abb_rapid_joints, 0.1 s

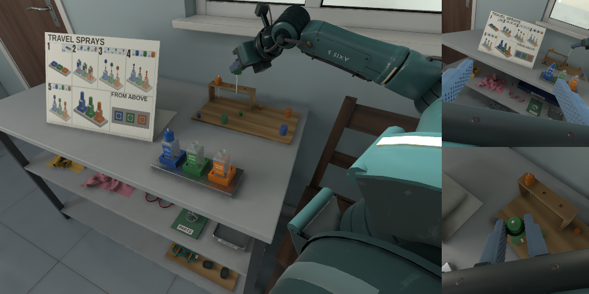R joints 104 89 -92 103 -109 54 27, 529 -505 208, 78 -11 -61, -13 -99 1, 24. L joints 5 34 54 134 -73 83 -16, 342 312 284, 71 -70 -7, -70 -71 3, 110. Torso joints 253. Base. Head -41 40. Camera 93 -56 431, 58 -50 -64, -66 -75 0
T_ROB_R: MoveAbsJ [103.7,88.5,-91.6,103.0,-109.1,54.0,27.4], vmax, fine, tool0;
T_ROB_R: g_MoveTo 24.4;
T_ROB_L: MoveAbsJ [4.9,34.1,53.6,134.4,-73.4,83.1,-15.9], vmax, fine, tool0;
T_ROB_L: g_MoveTo 110.0;
Set_torso [253.2];
Set_base [0.0,0.0,0.0];
Set_head [-41.3,40.1];

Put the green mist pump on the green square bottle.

T_ROB_R: MoveAbsJ [103.1,93.3,-89.7,113.9,-104.1,53.7,23.6], vmax, fine, tool0;
T_ROB_R: g_MoveTo 0.0;
Set_base [0.0,0.1,0.0];
